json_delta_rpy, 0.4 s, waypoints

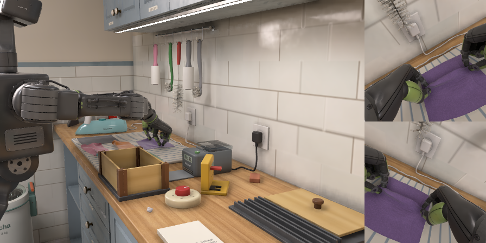R 671 70 31, 7 23 -97, 95 -32 0, 0, tips 16 42 122, 17 56 123, 7 45 62, -10 43 56, -22 42 51. L 715 203 30, -8 -22 -97, -95 31 1, 0, tips 17 -39 123, 16 -55 124, 6 -45 63, -10 -43 56, -22 -42 51. Base. Camera -302 -1184 406, 65 74 -17, 75 -66 -1

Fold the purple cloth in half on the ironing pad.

{"right": {"position": {"x": -2.7, "y": -1.7, "z": 43.9}, "rotation": {"roll": -0.2, "pitch": 0.0, "yaw": 0.7}, "thumb": {"thumb_x": 0.1, "thumb_y": 1.0, "thumb_z": 0.0}, "index": {"index_x": 0.2, "index_y": -1.2, "index_z": 0.0}, "middle": {"middle_x": 0.0, "middle_y": 0.0, "middle_z": -0.1}, "ring": {"ring_x": -0.1, "ring_y": 0.5, "ring_z": -0.3}, "little": {"little_x": 0.6, "little_y": -0.8, "little_z": 0.8}}, "left": {"position": {"x": -1.3, "y": -1.0, "z": 44.1}, "rotation": {"roll": 0.0, "pitch": -0.1, "yaw": 0.0}, "thumb": {"thumb_x": 0.1, "thumb_y": -13.6, "thumb_z": -5.0}, "index": {"index_x": 2.1, "index_y": 12.1, "index_z": -5.0}, "middle": {"middle_x": 0.0, "middle_y": 0.0, "middle_z": -0.2}, "ring": {"ring_x": -0.1, "ring_y": -0.3, "ring_z": -0.4}, "little": {"little_x": 0.4, "little_y": 0.0, "little_z": 0.0}}, "base": {"forward": 0.4, "left": 0.0, "turn_left": 0.0}}
